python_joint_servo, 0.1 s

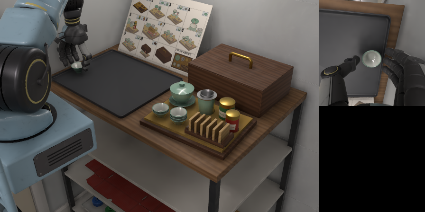R joints -33 64 28 77 -33 45 -25, 576 618 51, -1 4 -100, -9 100 4, 67, tips 0 -46 176, 30 44 178, 0 44 178, -30 44 178. Torso joints 633. Base. Camera -198 -745 838, 56 62 -56, 73 -68 -3
arm.servo_j([-0.581, 1.120, 0.482, 1.348, -0.581, 0.788, -0.431])
arm.gripper.move(0.067)
arm.move_thumb(0.000, -0.046, 0.176)
arm.move_index(0.030, 0.044, 0.178)
arm.move_middle(0.000, 0.044, 0.178)
arm.move_ring(-0.030, 0.044, 0.178)
torso.move(0.633)
base.move(0.000, 0.000, 0.000)

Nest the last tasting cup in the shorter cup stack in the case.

arm.servo_j([-0.584, 1.127, 0.477, 1.349, -0.585, 0.776, -0.427])
arm.gripper.move(0.068)
arm.move_thumb(0.000, -0.047, 0.176)
arm.move_index(0.030, 0.045, 0.178)
arm.move_ring(-0.030, 0.045, 0.178)
